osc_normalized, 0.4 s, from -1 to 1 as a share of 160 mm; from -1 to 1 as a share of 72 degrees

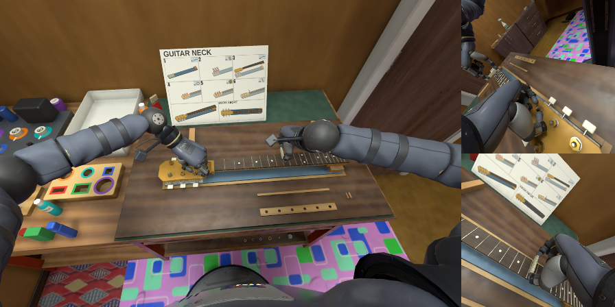R 478 -243 969, 0 1 -100, 100 -7 0, 24, tips 15 19 124, 14 72 125, 6 44 63, -10 42 57, -22 42 51. L 476 51 911, -1 -2 -100, 51 86 -2, 9, tips 18 -30 106, 18 -64 107, 7 -44 74, -10 -40 66, -21 -39 59. Base. Head -9 54. Camera 122 -11 1492, 58 -9 -81, -16 -99 0

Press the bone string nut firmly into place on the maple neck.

[0.000, 0.000, 0.000, 0.000, 0.000, 0.000, 0.81, -0.013, 0.002, 0.002, -0.004, -0.007, 0.003, 0.000, 0.000, 0.000, 0.000, 0.000, 0.000, 0.000, 0.000, 0.000, 0.002, -0.002, -0.033, 0.000, -0.004, -0.008, 0.93, 0.000, 0.004, 0.003, 0.006, 0.033, 0.001, 0.000, 0.000, 0.000, 0.000, 0.000, 0.000, 0.000, 0.000, 0.000, 0.000, 0.000, 0.000, 0.000, 0.000]
